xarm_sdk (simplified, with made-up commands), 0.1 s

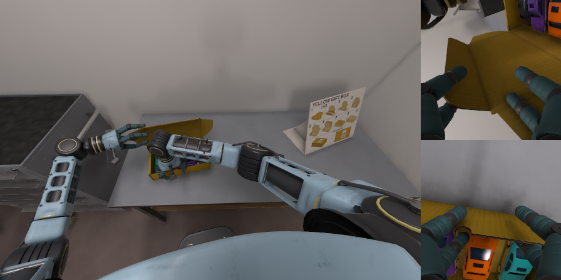R 423 90 55, 0 0 -100, -21 98 0, 55, tips 19 -36 131, 19 36 131, -19 37 131, -19 -36 131. L 534 175 208, 28 -93 -23, 26 31 -92, 55, tips 18 36 131, 19 -35 131, -19 -42 131, -19 28 130. Base. Head -12 53. Camera 124 -14 654, 59 -13 -80, -21 -98 0
right.set_servo_cartesian([423.1, 89.6, 55.1, 179.9, -0.1, -168.0])
right.set_gripper_position(420)
right.move_thumb(19.0, -35.6, 131.2)
right.move_index(18.6, 35.8, 130.7)
right.move_middle(-18.6, 36.7, 131.2)
right.move_ring(-18.6, -36.0, 131.4)
left.set_servo_cartesian([533.8, 175.1, 207.6, -104.3, 19.1, -167.8])
left.set_gripper_position(417)
left.move_thumb(18.4, 35.6, 130.8)
left.move_index(18.6, -35.3, 130.7)
left.move_middle(-18.6, -42.4, 131.0)
left.move_ring(-18.6, 28.0, 130.2)
base.move(0.0, 0.0, 0.0)
head.move(-12.3, 53.1)

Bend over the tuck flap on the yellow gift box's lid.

right.set_servo_cartesian([423.4, 89.7, 54.7, 179.9, -0.1, -167.9])
right.set_gripper_position(419)
right.move_thumb(19.0, -35.8, 131.2)
right.move_index(18.6, 36.0, 130.8)
right.move_middle(-18.6, 35.6, 131.8)
right.move_ring(-18.6, -36.3, 131.4)
left.set_servo_cartesian([530.7, 176.7, 178.6, -105.4, 24.4, -169.3])
left.move_thumb(18.4, 35.6, 130.5)
left.move_index(18.6, -35.7, 130.8)
left.move_middle(-18.6, -33.4, 131.0)
left.move_ring(-18.6, 39.4, 131.2)
base.move(0.1, 0.0, 0.0)
